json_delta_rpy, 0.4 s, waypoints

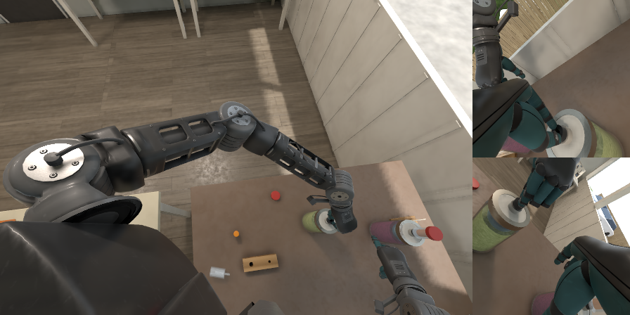R 520 -332 218, 27 -21 -94, 64 77 1, 72, tips 15 -12 123, 15 106 123, 7 43 74, -10 41 66. L 491 -161 210, 17 -4 -99, 23 97 0, 0, tips 15 -36 125, 16 -58 126, 6 -43 74, -10 -40 66. Base. Head 52 69. Camera 195 44 922, 22 28 -93, 78 -62 0

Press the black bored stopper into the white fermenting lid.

{"right": {"position": {"x": 0.0, "y": -0.1, "z": 0.0}, "thumb": {"thumb_x": 0.8, "thumb_y": 0.2, "thumb_z": -0.4}, "index": {"index_x": -0.2, "index_y": 0.2, "index_z": 0.1}, "middle": {"middle_x": 0.0, "middle_y": 0.0, "middle_z": -0.2}, "ring": {"ring_x": 0.0, "ring_y": 0.2, "ring_z": -0.6}}, "left": {"position": {"x": -2.7, "y": 2.5, "z": -12.8}, "rotation": {"roll": 0.4, "pitch": 0.7, "yaw": 1.0}, "thumb": {"thumb_x": 0.1, "thumb_y": 0.0, "thumb_z": 0.0}, "index": {"index_x": -0.5, "index_y": -1.0, "index_z": -0.1}, "middle": {"middle_x": -0.1, "middle_y": 0.1, "middle_z": -0.8}, "ring": {"ring_x": 0.0, "ring_y": -0.1, "ring_z": -0.7}}, "base": {"forward": 0.0, "left": 0.1, "turn_left": 0.0}, "head": {"pan": -0.7, "tilt": -0.1}}
